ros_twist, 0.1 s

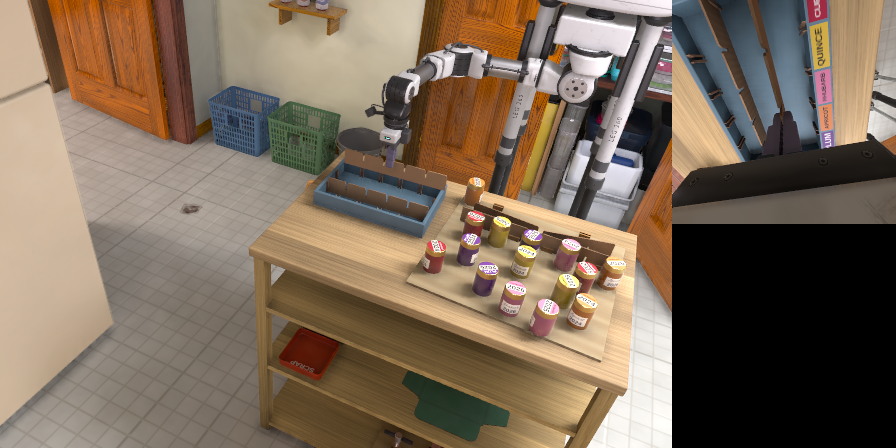R 637 -417 966, -1 1 -100, -100 -1 1, 1. Base. Camera 1973 -9 1783, -73 -31 -60, -43 90 6

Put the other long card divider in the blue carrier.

twist: {linear: {x: 0.009, y: -0.037, z: -0.054}, angular: {x: 0.00, y: 0.00, z: 0.00}}
gripper: {position: 0.000}
cmd_vel: {linear: {x: 0.000, y: 0.000}, angular: {z: 0.00}}
